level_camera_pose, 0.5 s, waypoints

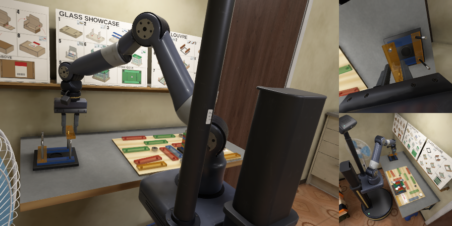R -342 340 838, -1 100 0, -89 -1 -46, 29. Base. Camera 463, 3 26 97, 99 -14 0
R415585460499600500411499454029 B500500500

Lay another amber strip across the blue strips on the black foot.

R415592459499600500411499454019 B500500499
